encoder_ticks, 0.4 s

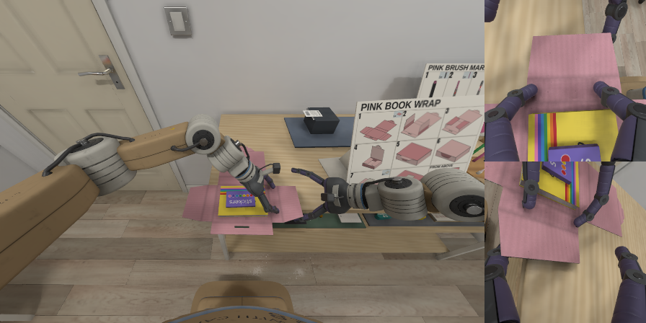R joints 70 68 -86 131 -28 -16 122, 388 -172 35, 44 64 -63, 82 -1 57, 126, tips 0 -76 145, 0 74 147. L joints 79 3 -79 81 -62 -5 160, 388 -103 17, 0 -59 -80, -100 1 -1, 72, tips 0 45 146, 0 -44 146. Torso joints 398. Base. Head 0 46. Camera 112 -2 468, 69 0 -72, 0 -100 0
2847,2824,1064,3540,1726,1869,3440,126,0,-76,145,0,74,147,2947,2080,1147,2966,1344,1988,3868,72,0,45,146,0,-44,146,398,0,0,2048,2047,2570

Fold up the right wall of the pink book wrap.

2964,2757,1111,3544,1566,1914,3644,126,0,-74,147,0,74,147,2944,2078,1141,2960,1342,1988,3865,73,0,45,146,0,-45,147,398,0,0,2048,2049,2570
